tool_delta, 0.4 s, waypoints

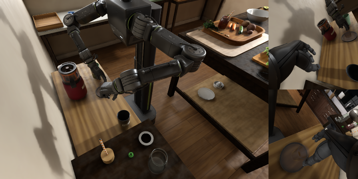R -246 743 804, 0 100 0, 78 0 -63, 73, tips 12 -4 105, 20 82 105, 5 82 106, -8 34 55, -18 33 50. L -115 517 440, -13 99 6, 90 14 -41, 21, tips 12 -16 104, 17 -61 105, 4 -38 98, -8 -34 55, -18 -33 50. Base. Camera 887, 0 73 68, 100 0 0

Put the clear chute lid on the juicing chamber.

R499500567501500501499t500500500i500499500m500500500r500500499l500500500 L500500500500500500499t500500500i500500500m500500500r500500499l500500500 B500500500
